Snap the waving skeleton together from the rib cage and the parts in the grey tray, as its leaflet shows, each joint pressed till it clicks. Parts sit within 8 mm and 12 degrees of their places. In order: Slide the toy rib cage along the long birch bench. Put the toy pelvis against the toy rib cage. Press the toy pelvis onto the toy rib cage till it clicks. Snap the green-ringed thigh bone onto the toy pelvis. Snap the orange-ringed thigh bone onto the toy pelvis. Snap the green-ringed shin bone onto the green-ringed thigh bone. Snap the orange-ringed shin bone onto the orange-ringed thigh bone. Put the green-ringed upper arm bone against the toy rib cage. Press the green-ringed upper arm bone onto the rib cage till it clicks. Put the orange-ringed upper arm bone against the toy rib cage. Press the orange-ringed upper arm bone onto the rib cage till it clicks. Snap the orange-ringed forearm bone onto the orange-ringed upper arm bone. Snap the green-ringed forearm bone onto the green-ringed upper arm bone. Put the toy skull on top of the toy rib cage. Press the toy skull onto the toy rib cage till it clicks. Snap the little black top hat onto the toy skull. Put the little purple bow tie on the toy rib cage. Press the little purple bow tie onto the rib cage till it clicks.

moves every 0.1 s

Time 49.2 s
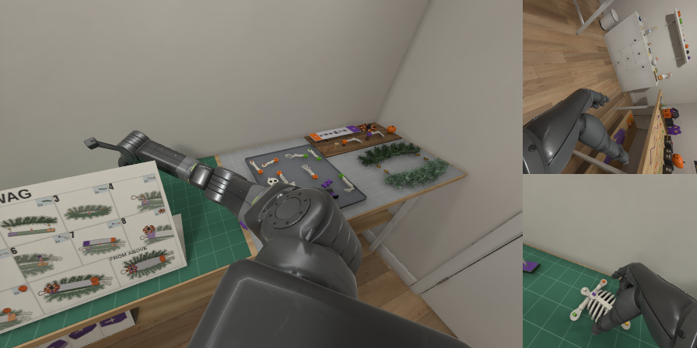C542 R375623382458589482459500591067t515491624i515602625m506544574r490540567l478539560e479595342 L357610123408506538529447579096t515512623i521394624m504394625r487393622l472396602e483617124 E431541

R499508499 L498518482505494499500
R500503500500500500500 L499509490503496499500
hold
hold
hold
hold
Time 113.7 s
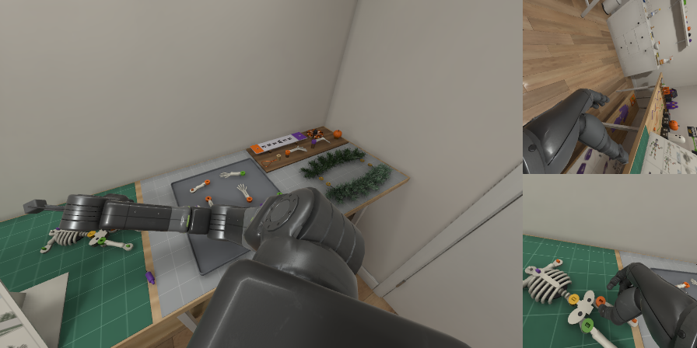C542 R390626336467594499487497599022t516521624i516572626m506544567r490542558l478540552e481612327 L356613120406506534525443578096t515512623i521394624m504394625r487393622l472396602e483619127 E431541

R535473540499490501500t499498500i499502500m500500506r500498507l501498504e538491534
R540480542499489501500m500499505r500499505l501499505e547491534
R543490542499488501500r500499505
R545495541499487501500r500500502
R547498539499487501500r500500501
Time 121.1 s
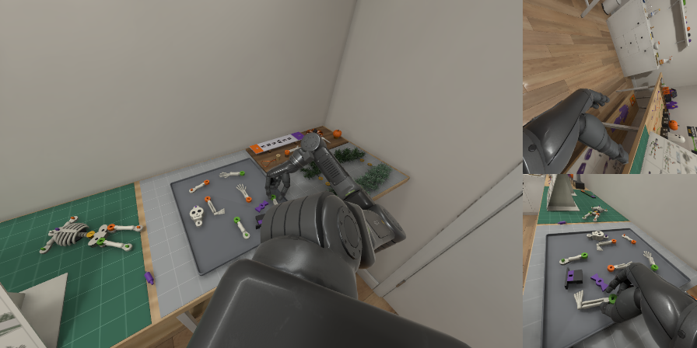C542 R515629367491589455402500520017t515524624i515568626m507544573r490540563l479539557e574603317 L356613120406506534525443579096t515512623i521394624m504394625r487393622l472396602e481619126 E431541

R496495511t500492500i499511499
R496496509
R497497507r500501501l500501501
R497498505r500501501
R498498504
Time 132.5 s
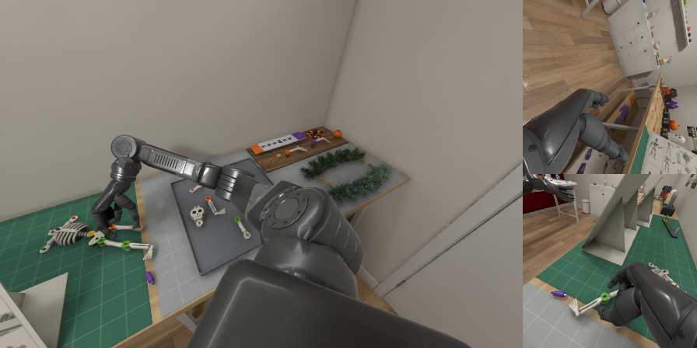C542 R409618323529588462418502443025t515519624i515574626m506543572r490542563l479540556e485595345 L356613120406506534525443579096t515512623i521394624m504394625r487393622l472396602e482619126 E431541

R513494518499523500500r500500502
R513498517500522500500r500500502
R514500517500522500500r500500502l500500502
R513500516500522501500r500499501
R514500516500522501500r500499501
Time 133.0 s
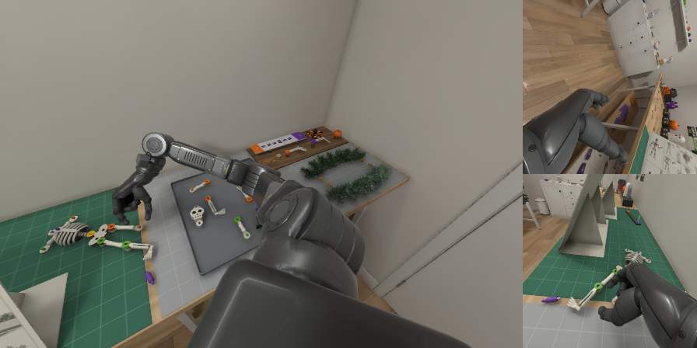C542 R414617331512588454403501476025t515519624i515574626m506543574r490541566l478540559e503597351 L356613120406506534525443579096t515512623i521394624m504394625r487393622l472396602e482619126 E431541

R514500515500522500500l501499501
R514500515500522500500
R514500515500522500500
R514500514500522500500
R514499513500522500500
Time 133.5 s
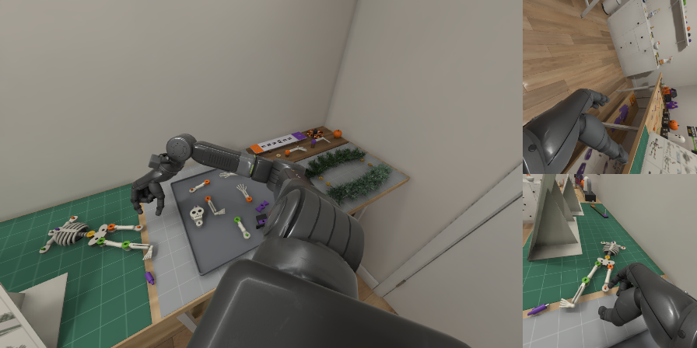C542 R420617338495588452401501512025t515519624i515574626m506543574r490540566l479539560e520595354 L356613120406506534525443579096t515512623i521394624m504394625r487393622l472396602e482619126 E431541

R515499513500522500500
R515500513500522500500
R515500513500522500500
R514500512500522500500
R514500512500522500500
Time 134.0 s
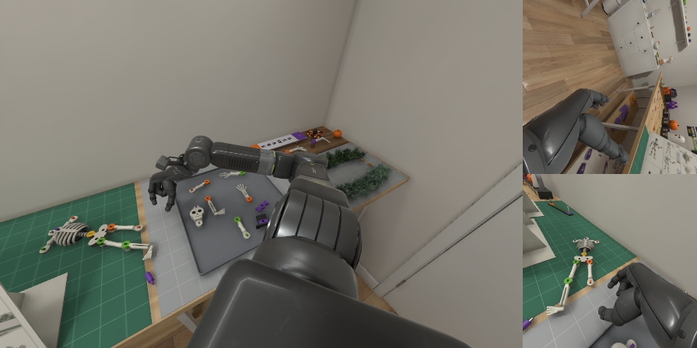C542 R426617344480588457410501544025t515519624i515574626m506543574r490540566l479539560e535589355 L356613120406506534525443579096t515512623i521394624m504394625r487393622l472396602e482619126 E431541

R514500511500522500500
R515500511501522499500
R515500510501522499500
R515500510500522499500
R514500510500522500500
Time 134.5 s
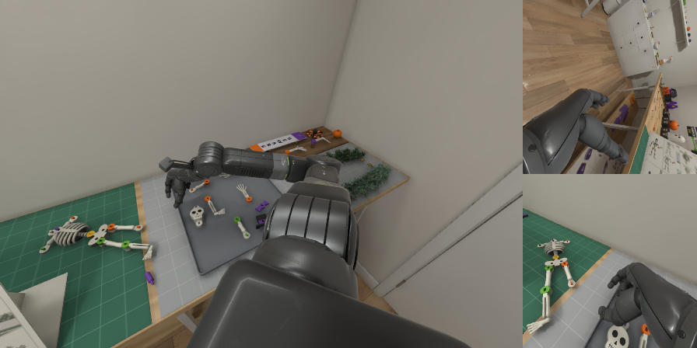C542 R433617349466588467431500573025t515519624i515574626m506543574r490540566l479539560e544589352 L356613120406506534525443579096t515512623i521394624m504394625r487393622l472396602e482619126 E431541

R514500510500522500500
R514501510500522500500
R515501509500522499500
R515500509500522499500
R515500508500522499500
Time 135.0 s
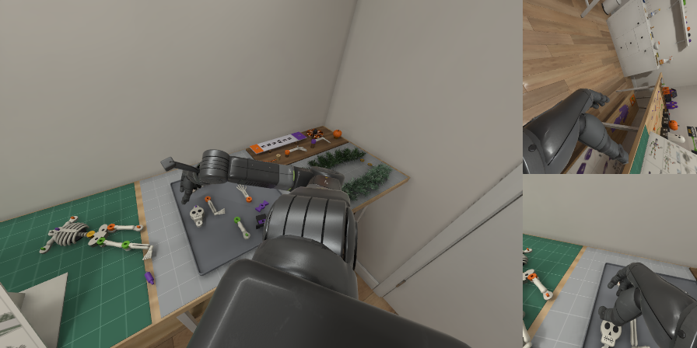C542 R440617355456588483465501594025t515519624i515574626m506543574r490540566l479539560e547596347 L356613120406506534525443579096t515512623i521394624m504394625r487393622l472396602e482619126 E431541

R514500508500522499500
R514500507501522499500
R514500507501522499500
R514500507500522499500
R514500507500523500500
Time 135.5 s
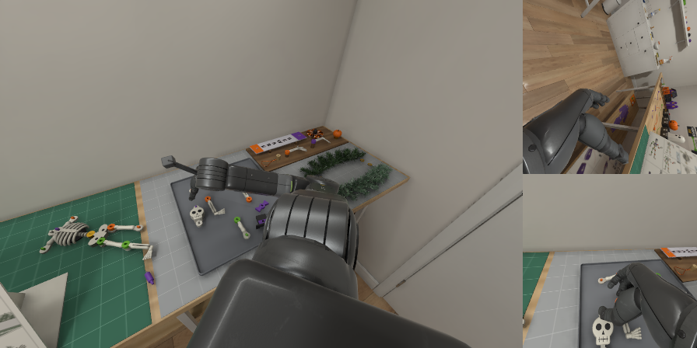C542 R448617359453588500501500600025t515519624i515574626m506543574r490540566l479539560e544601344 L356613120406506534525443579096t515512623i521394624m504394625r487393622l472396602e482619126 E431541

R514500507500522500500e489508498
R515502506500522499500e489507498
R515506506500522499500e489508497
R514511506500522499500
R511518505500518499500
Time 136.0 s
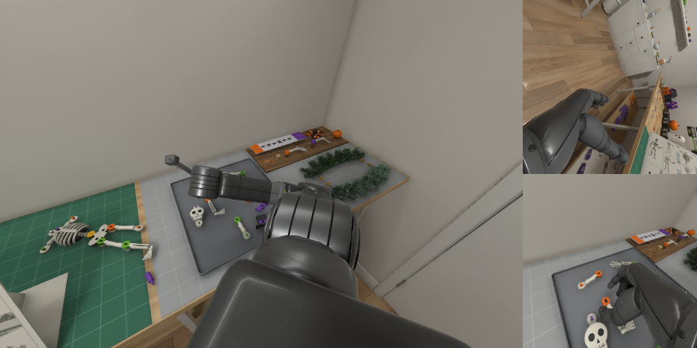C542 R455620363456588517536500593025t515519624i515574626m506543574r490540566l479539560e539606342 L356613120406506534525443579096t515512623i521394624m504394625r487393622l472396602e482619127 E431541

R508520504500514499500
R505518502500509499500
R502511501
R500505501
hold
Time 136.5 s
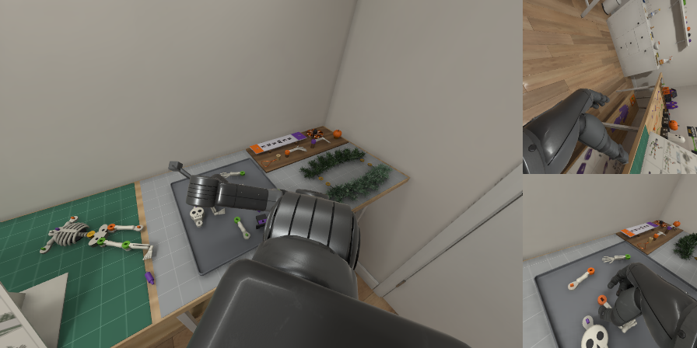C542 R457626364459589521546500589025t515519624i515574626m506543574r490540566l479539560e538610339 L356613120406506534525443579096t515512623i521394624m504394625r487393622l472396602e482619127 E431541

hold
hold
hold
R499500500
R498500500
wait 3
R495508503t500503500i499496499
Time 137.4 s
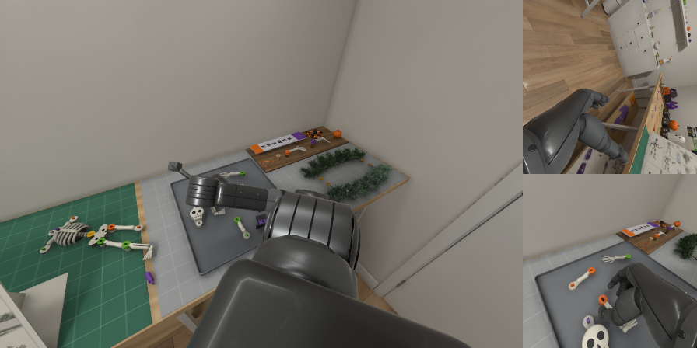C542 R457626364459589521546500589025t515519624i515574626m506543574r490540566l479539560e538610339 L356613120406506534525443579096t515512623i521394624m504394625r487393622l472396602e482619127 E431541

R492516504499500500500t500505500i499494499
R493519504i500494500
R497515502t500504500i500496500e502502497
R499509501t500504500i500496500e503500499
Ri500495500e502499500
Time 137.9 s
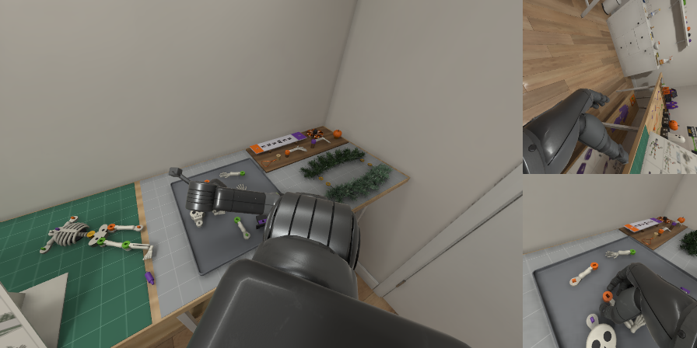C542 R455633365459589521546500589016t515525624i515568625m506543574r490540566l479539560e538611338 L356613120406506534525443579096t515512623i521394624m504394625r487393622l472396602e482619126 E431541

Rt500504500i500495500
Rt500504500i500495500
Rt500504500i501495500
R499500500t500504500i501495500
Rt500502499i500497499
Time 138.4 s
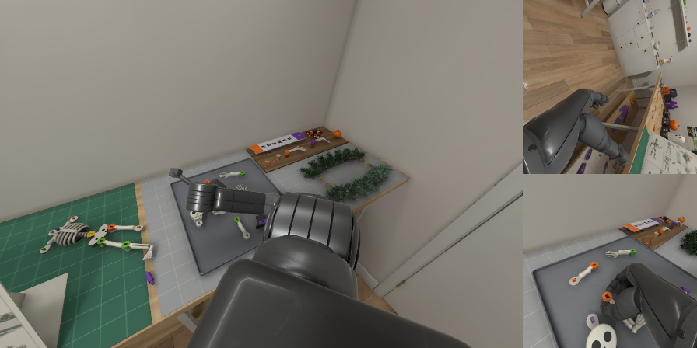C542 R455633365459589521546500589009t515529625i516562626m506543574r490540566l479539560e538611338 L356613120406506534525443579096t515512623i521394624m504394625r487393622l472396602e482619127 E431541

Rt501509498i501491497m500500498r500500498l500501498
Rt501515495i502485494m500500497r500500497l500500497
R498494500t502517494i503484494l501500497
R497483500500499500500t502518494m500500497r500500497l501500497
R491470498500496500500m500500497r500500497
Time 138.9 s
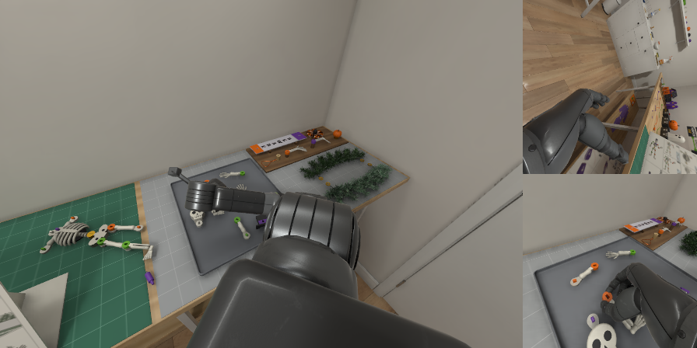C542 R454631364459589520545501589006t515531624i516561625m506544571r490540563l479539556e537611338 L356613120406506534525443579096t515512623i521394624m504394625r487393622l472396602e482619127 E431541

R483461496500490500500t501517495m500500497l500500498e484489516
R475462492500485500500m500500497r500500497l500500498e480487517
R470470490500482500500e481489515
R468481487500481500500m500500497r500501497l500501498
R467490486500480500500
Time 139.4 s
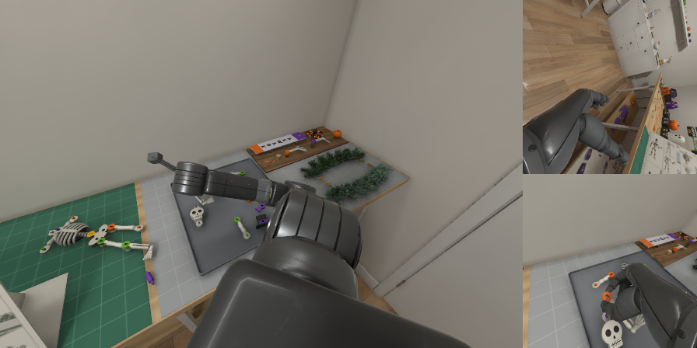C542 R444616360456589511524500597007t515531624i516561625m506544567r490540559l479540553e528607345 L356613120406506534525443579096t515512623i521394624m504394625r487393622l472396602e482619127 E431541

R467496485500480500500t502517495m500500497l500501498
R468499484500480500500m500500497r499501498
R468500482500480500500
R469500481499480501500
R469502480499480501500m500501499r500502499l500501499
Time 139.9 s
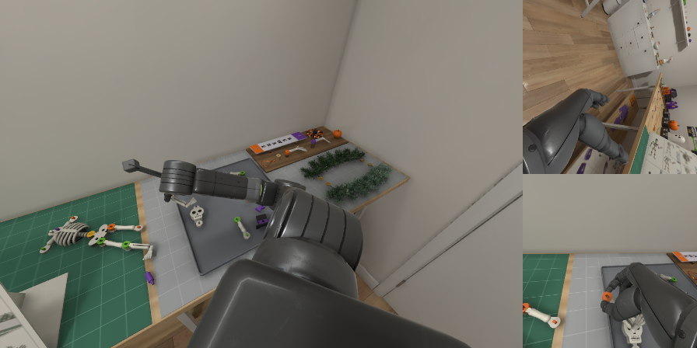C542 R430615352455589498495500600006t515531624i516561625m506544563r490542556l478541551e521607345 L356613120406506534525443579096t515512623i521394624m504394625r487393622l472396602e482619127 E431541

R470505479500480500500e488500501
R470512478500480500500e489501499
R471521478500481500500
R476527481499484501500
R484529487500489501500
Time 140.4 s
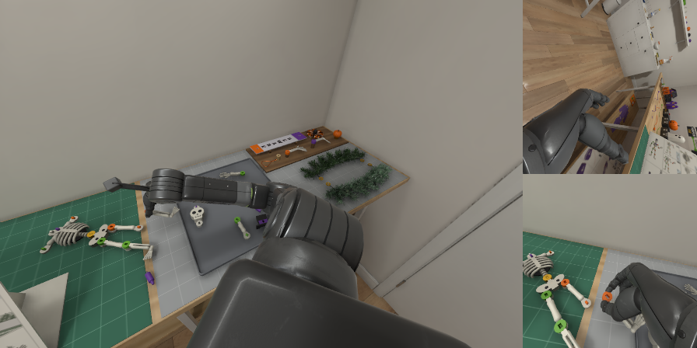C542 R415622340458589482462500592007t515531624i516561625m506545562r490543556l478542551e517609344 L356613120406506534525443579096t515512623i521394624m504394625r487393622l472396602e482619127 E431541

R492523493500494500500
R497513498500498500500t503516495
hold
hold
hold
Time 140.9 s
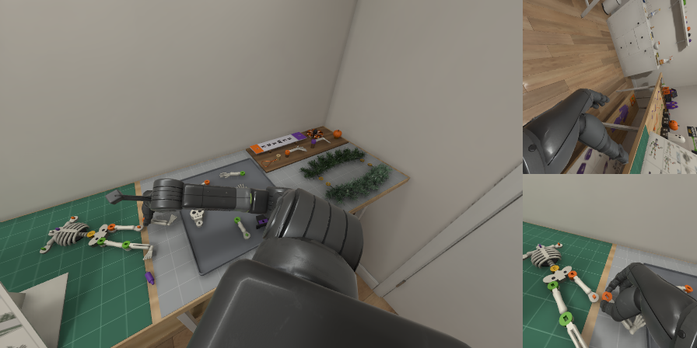C542 R413628338459589480457500590007t516531624i516561625m506545562r490543556l478542551e517610342 L356613120406506534525443579096t515512623i521394624m504394625r487393622l472396602e482619127 E431541

hold
hold
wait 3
R493501497501499499500
R487502494501497497500
R482502492502496496500
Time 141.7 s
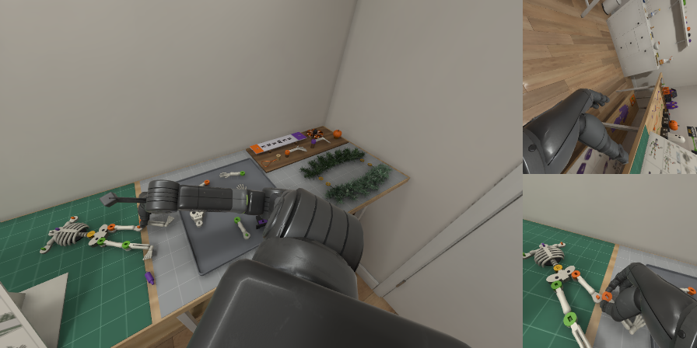C542 R411628337460590480456500590007t516531624i516561625m506545562r490543556l478542551e515611342 L356613120406506534525443579096t515512623i521394624m504394625r487393622l472396602e482619127 E431541

R483502493502497496500
R488503496
R495505499
R499506501
R501506501
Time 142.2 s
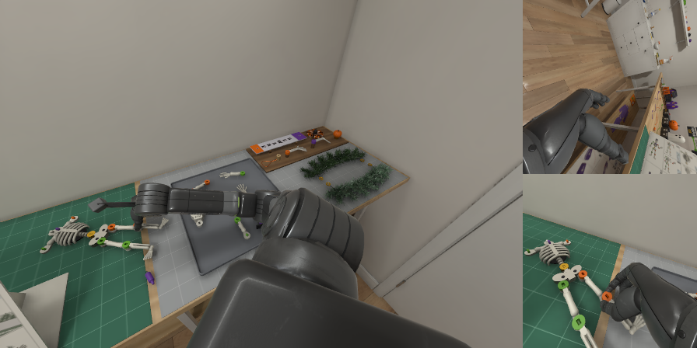C542 R407631335464591481453500588007t516531624i516561625m506545562r490543556l478542551e509612340 L356613120406506534525443579096t515512623i521394624m504394625r487393622l472396602e482619127 E431541

R500507500500499500500
R500507500
R500509500
R499509501
R499510501
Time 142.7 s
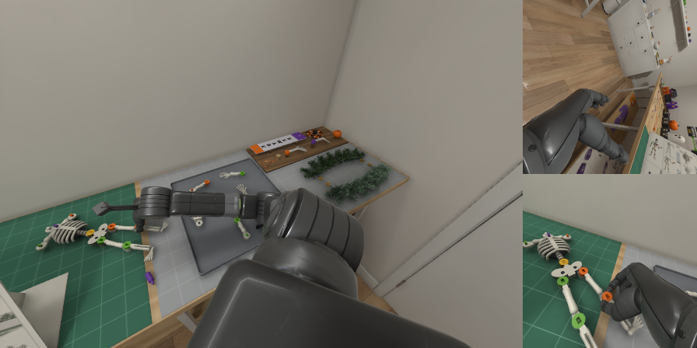C542 R407633335463591481452499588007t517530624i516560625m506545562r490543556l478542551e510613340 L356613120406506534525443578096t515512623i521394624m504394625r487393622l472396602e482619127 E431541

hold
R499503500
R499496500499502498500
R499492500e495496503
R499489500
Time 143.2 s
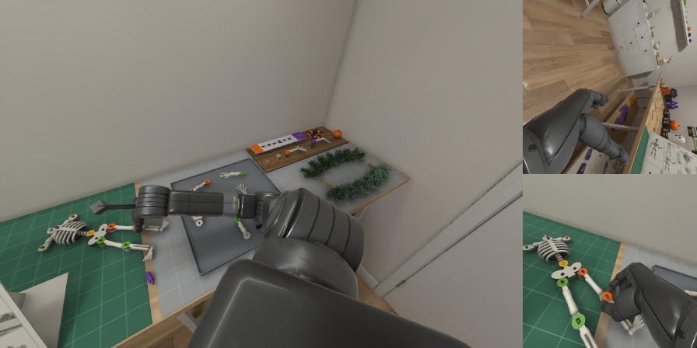C542 R407632335464591481454500589007t517530624i516560625m506545562r490543556l478542551e510613340 L356613120406506534525443579096t515512623i521394624m504394625r487393622l472396602e482619127 E431541

R500491501
hold
R500498501
hold
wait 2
R500502501t501509498i501492498
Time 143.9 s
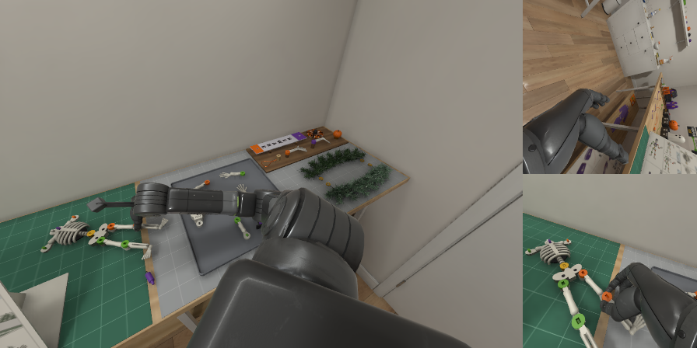C542 R407630335464592481454501589007t517530624i516560625m506545562r490543556l478542551e509612341 L356613120406506534525443579096t515512623i521394624m504394625r487393622l472396602e482619127 E431541

R500505501t501500500i500499500
R500505501t500499500i500501500
Rt500498500i500501500
Rt500498500i500502500
R501498501t500498500i500503500
R504489503500498500500t500492500i500509500m500499504r500498504l500499503
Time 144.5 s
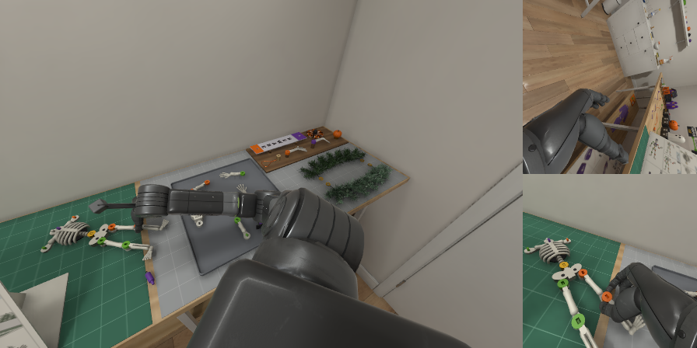C542 R407631335464591481454501589012t517527624i516564625m506545562r490543556l478542551e509612340 L356613120406506534525443579096t515512623i521394624m504394625r487393622l472396602e482619127 E431541

R510478507500496500500t499492500i499510500m500499506r500499503
R523470514500491500500r500498507l501498506
R536470520500486500500i499504500m500500506r500500504l501499503
R548477524500482499500t499499500m500500506r500500504
R553484524500480499500r500500502l500500502
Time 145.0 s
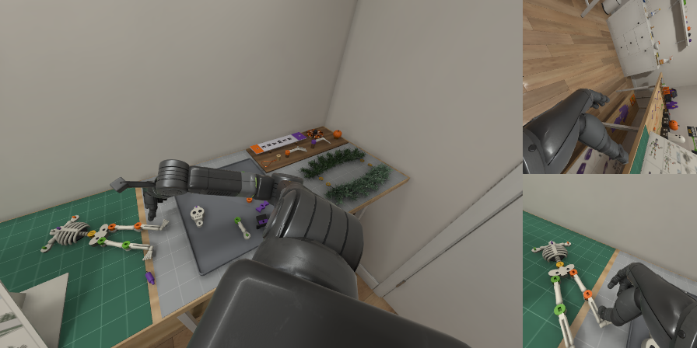C542 R420620341468592476440500580024t516519624i515574625m506544571r490541562l479539556e524601350 L356613120406506534525443578096t515512623i521394624m504394625r487393622l472396602e482619127 E431541

R550491519500481499500m500500503r500500502e568446516
R544495514500482500500r500500502e557468500
R541498510500483500500r500500502l500500502e546498484
R546500510500481500500r500499501e544515472
R551500509501480499500r500499501e542516469
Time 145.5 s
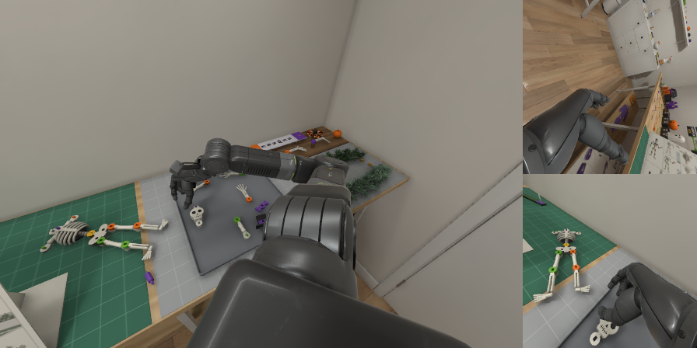C542 R442617348477592468419500559025t515519624i515574625m506543574r490541565l478539559e551590349 L356613120406506534525443579096t515512623i521394624m504394625r487393622l472396602e482619126 E431541

R554500507501479499500
R554501503501478499500
R552502499500478499500
R550504496500478499500
R548508493500478499500
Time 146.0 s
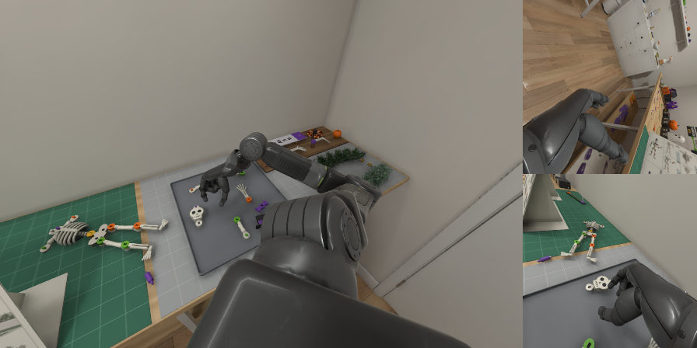C542 R467617349488593464404499528025t515519624i515574625m506543574r490540566l478539559e566595335 L356613120406506534525443579096t515512623i521394624m504394625r487393622l472396602e481619126 E431541

R544514491500479499500
R536520490500483499500
R525521492500488499500
R513516495500493499500
R504510498
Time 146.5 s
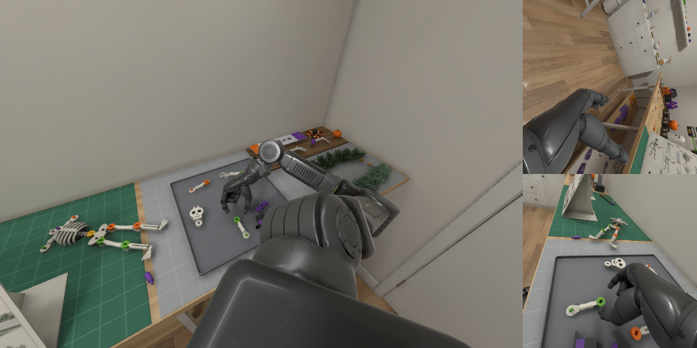C542 R483625346498593463400499504025t515519624i515574625m506543574r490540566l478539559e572598326 L356613120406506534525443579096t515512623i521394624m504394625r487393622l472396602e481619127 E431541

hold
hold
hold
R499507497499501499500t500502500i500499500
R499515494t500505500i500495500
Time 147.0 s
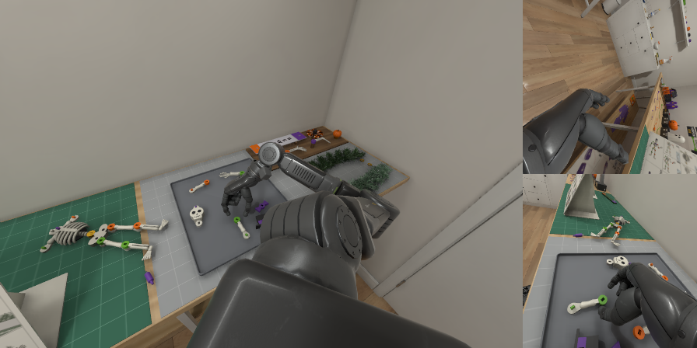C542 R483628345499593462400500503024t515520624i515574625m506543574r490540566l478539559e572598326 L356613120406506534525443579096t515512623i521394624m504394625r487393622l472396602e481619127 E431541

R499518494499501499500t500505500
R500515497t500505500i500495500
R499509500t500504500i500495500
R499504501t500504500i500495500
R499501501t500504500i500495500
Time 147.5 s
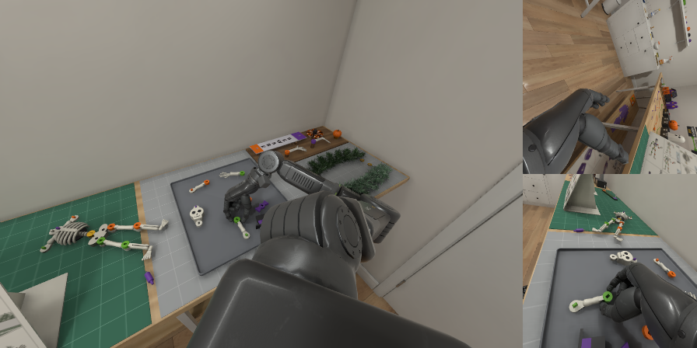C542 R483633344499592462400500504013t515527624i515566625m507543574r490540566l478539559e572600323 L356613120406506534525443579096t515512623i521394624m504394625r487393622l472396602e481619127 E431541

Rt500504500i500495500
Rt500505500i500495500
Ri500495500
Rt500503499i501496499
Rt500509497i501490497m500500498r500500498l501500499
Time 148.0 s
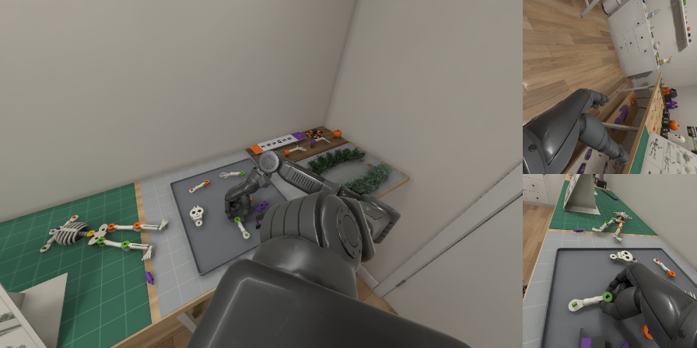C542 R484633344499592462400500504008t515530625i516562626m507544574r490540566l478539559e572600323 L356613120406506534525443579096t515512623i521394624m504394625r487393622l472396602e481619127 E431541

Rt501515495i503485494m500500497r500500497l501500497
Rt501517494i502484494
Rt502518495i503483494m500500497r500500497
R499494501m500500497r500500497l501500498
R499483503m500500497l501501498
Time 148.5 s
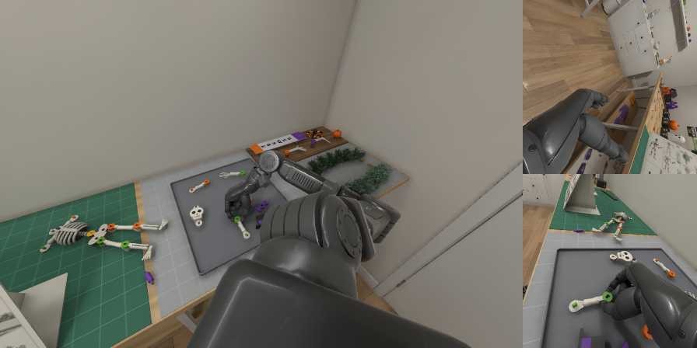C542 R484632344499592462400500504006t515531624i516561625m507544569r490540561l479539556e572600323 L356613120406506534525443579096t515512623i521394624m504394625r487393622l472396602e481619127 E431541

R498471511m500500497r500500497l500501498
R498462523m500500497l500500498
R498462535m500500497r500501497l500500498
R499469545
R501479552m500500497r500501498l500501498e485480530
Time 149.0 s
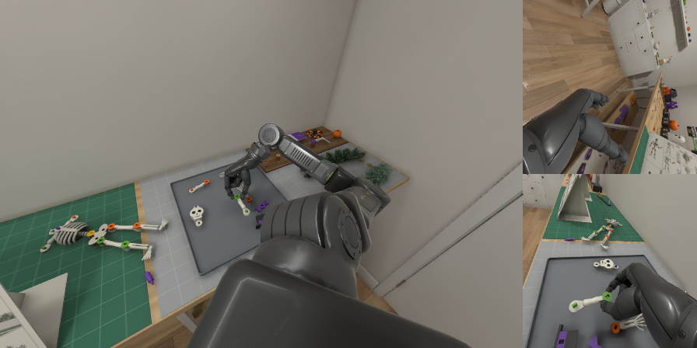C542 R483617358499592462400500504006t515531624i516561625m507544565r490541558l479540553e568594333 L356613120406506534525443579096t515512623i521394624m504394625r487393622l472396602e481619127 E431541

R504489555
R508495555500499500500m500501498r499501499
R511499556
R513499555
R515500554501499499500r500501499l500501499
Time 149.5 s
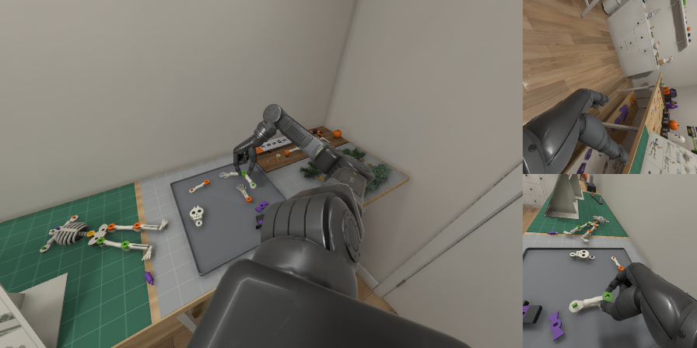C542 R488615384499592461400500503007t515531624i516561625m507545563r490542557l478541551e560586345 L356613120406506534525443579096t515512623i521394624m504394625r487393622l472396602e481619126 E431541

R516499548e483476521
R514499538
R510499525
hold
hold
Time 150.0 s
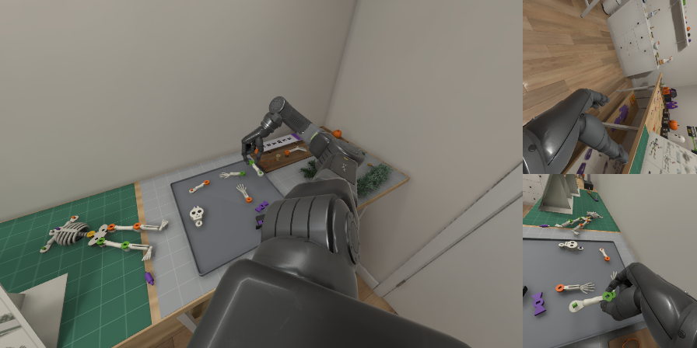C542 R493615397499592462400500502007t515531624i516561625m507545563r490543556l478542551e554578352 L356613120406506534525443579096t515512623i521394624m504394625r487393622l472396602e482619126 E431541

hold
hold
hold
hold
R498500499
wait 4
